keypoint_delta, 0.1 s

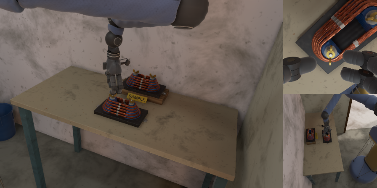R -96 576 990, 0 100 1, 40 1 -92, 38, tips 0 -32 158, 15 29 160, -15 28 160. Base. Camera 702, 4 51 86, 100 -9 0

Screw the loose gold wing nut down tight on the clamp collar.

R500506500503500495499500507t500502500i500495500m500495500 B500500500
